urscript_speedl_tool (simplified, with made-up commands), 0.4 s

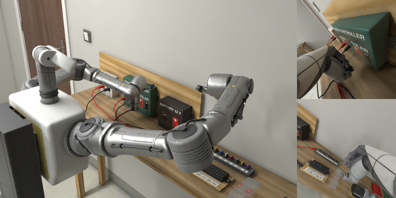R 309 660 1087, 0 100 0, 72 0 69, 25, tips 15 30 134, 26 71 135, 7 71 135, -11 44 71. L -71 915 1683, 7 100 3, 48 0 -88, 10, tips 16 -37 134, 25 -63 135, 7 -63 135, -11 -47 60. Base. Camera 1859, 0 45 89, 100 -1 0

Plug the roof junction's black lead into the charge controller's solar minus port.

right: speedl(in_tool([0.000, 0.000, 0.000, 0.00, 0.00, 0.00]), a=5)
right: rq_move(194)
right: set_thumb([0.000, 0.000, 0.000])
right: set_index([0.000, 0.000, 0.000])
right: set_middle([0.000, 0.000, 0.000])
right: set_ring([0.000, 0.000, 0.000])
left: speedl(in_tool([0.028, 0.004, 0.015, 0.02, -0.03, -0.23]), a=5)
left: rq_move(255)
left: set_thumb([0.000, 0.000, 0.000])
left: set_index([0.000, 0.000, 0.000])
left: set_middle([0.000, 0.000, 0.000])
left: set_ring([0.000, 0.000, 0.000])
set_base([0.000, 0.000, 0.000])
